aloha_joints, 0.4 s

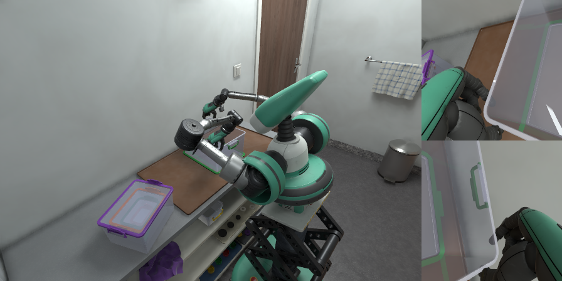R joints 108 38 -91 69 84 -55 -15, 717 -205 161, 22 -25 -94, 74 67 0, 20, tips 13 22 123, 14 71 124, 6 44 66, -10 40 59, -21 40 54. L joints 131 20 -105 115 88 -100 132, 433 35 161, -2 -1 -100, -73 -68 2, 13, tips 12 -26 123, 15 -66 124, 7 -43 67, -10 -40 60, -21 -39 54. Torso joints 195. Base. Camera -281 753 866, 61 -58 -54, -72 -70 -6
[2.288, 0.355, -1.827, 2.010, 1.544, -1.750, 2.298, 0.14, 0.012, -0.026, 0.123, 0.015, -0.066, 0.124, 0.007, -0.043, 0.067, -0.010, -0.040, 0.060, -0.021, -0.039, 0.054, 1.880, 0.662, -1.589, 1.196, 1.461, -0.965, -0.266, 0.21, 0.013, 0.022, 0.123, 0.014, 0.071, 0.124, 0.006, 0.044, 0.066, -0.010, 0.040, 0.059, -0.021, 0.040, 0.054, 0.195, 0.000, 0.000, 0.000]

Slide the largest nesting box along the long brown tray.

[2.279, 0.346, -1.823, 1.995, 1.499, -1.703, 2.207, 0.00, 0.019, -0.042, 0.119, 0.018, -0.052, 0.120, 0.007, -0.043, 0.064, -0.010, -0.041, 0.057, -0.021, -0.041, 0.052, 1.897, 0.784, -1.607, 1.332, 1.389, -0.984, -0.137, 0.06, 0.017, 0.039, 0.120, 0.017, 0.055, 0.121, 0.006, 0.044, 0.064, -0.010, 0.041, 0.057, -0.022, 0.041, 0.051, 0.197, 0.000, 0.000, 0.000]
